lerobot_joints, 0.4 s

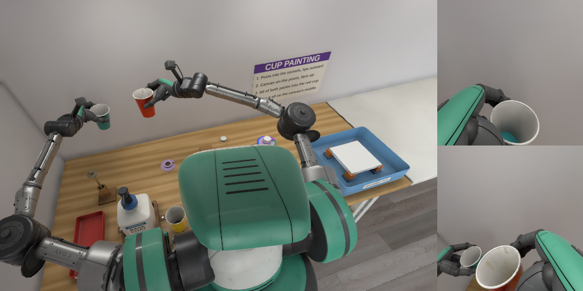R joints 116 18 -83 78 80 -40 91, 627 157 362, 1 86 -51, 100 -1 2, 53, tips 15 11 124, 23 80 125, 6 79 125, -10 43 55, -22 42 51. L joints 122 66 -102 82 92 -32 54, 710 346 279, 45 -55 -70, -88 -42 -24, 52, tips 15 -12 124, 24 -79 125, 6 -79 125, -10 -41 56, -22 -41 51. Torso joints 180. Base. Camera -126 97 848, 67 -18 -72, -29 -96 -3
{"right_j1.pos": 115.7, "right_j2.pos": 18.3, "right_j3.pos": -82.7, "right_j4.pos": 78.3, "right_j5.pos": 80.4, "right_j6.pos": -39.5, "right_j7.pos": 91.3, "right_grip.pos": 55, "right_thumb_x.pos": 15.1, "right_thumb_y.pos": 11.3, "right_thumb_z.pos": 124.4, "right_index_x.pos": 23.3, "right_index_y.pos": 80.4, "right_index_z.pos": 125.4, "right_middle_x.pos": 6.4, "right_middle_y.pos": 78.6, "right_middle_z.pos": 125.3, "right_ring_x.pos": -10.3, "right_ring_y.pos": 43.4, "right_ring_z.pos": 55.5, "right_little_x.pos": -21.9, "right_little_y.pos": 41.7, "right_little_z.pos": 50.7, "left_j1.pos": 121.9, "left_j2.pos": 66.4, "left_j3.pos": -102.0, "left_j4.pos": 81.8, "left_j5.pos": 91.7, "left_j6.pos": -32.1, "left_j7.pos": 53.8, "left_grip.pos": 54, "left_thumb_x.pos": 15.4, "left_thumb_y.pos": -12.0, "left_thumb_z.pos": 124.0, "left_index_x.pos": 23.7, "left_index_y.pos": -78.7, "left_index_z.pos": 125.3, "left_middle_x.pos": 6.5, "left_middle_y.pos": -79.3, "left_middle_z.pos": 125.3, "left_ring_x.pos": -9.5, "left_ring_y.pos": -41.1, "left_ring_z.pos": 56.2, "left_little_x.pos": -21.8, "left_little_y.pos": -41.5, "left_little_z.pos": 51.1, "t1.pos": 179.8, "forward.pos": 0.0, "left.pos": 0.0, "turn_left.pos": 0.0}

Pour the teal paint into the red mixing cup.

{"right_j1.pos": 115.4, "right_j2.pos": 18.5, "right_j3.pos": -82.6, "right_j4.pos": 78.5, "right_j5.pos": 80.5, "right_j6.pos": -39.3, "right_j7.pos": 91.3, "right_grip.pos": 40, "right_thumb_x.pos": 16.1, "right_thumb_y.pos": 20.0, "right_thumb_z.pos": 123.2, "right_index_x.pos": 22.5, "right_index_y.pos": 76.0, "right_index_z.pos": 124.9, "right_middle_x.pos": 6.3, "right_middle_y.pos": 74.3, "right_middle_z.pos": 124.6, "right_ring_x.pos": -10.6, "right_ring_y.pos": 43.7, "right_ring_z.pos": 55.2, "right_little_x.pos": -21.4, "right_little_y.pos": 41.6, "right_little_z.pos": 50.7, "left_j1.pos": 126.5, "left_j2.pos": 61.0, "left_j3.pos": -96.6, "left_j4.pos": 81.7, "left_j5.pos": 90.1, "left_j6.pos": -38.4, "left_j7.pos": 51.3, "left_grip.pos": 39, "left_thumb_x.pos": 15.2, "left_thumb_y.pos": -19.6, "left_thumb_z.pos": 123.7, "left_index_x.pos": 23.7, "left_index_y.pos": -75.5, "left_index_z.pos": 125.1, "left_middle_x.pos": 5.7, "left_middle_y.pos": -75.3, "left_middle_z.pos": 124.4, "left_ring_x.pos": -10.5, "left_ring_y.pos": -43.1, "left_ring_z.pos": 55.5, "left_little_x.pos": -21.5, "left_little_y.pos": -41.5, "left_little_z.pos": 50.9, "t1.pos": 179.7, "forward.pos": 0.0, "left.pos": -0.1, "turn_left.pos": 0.0}
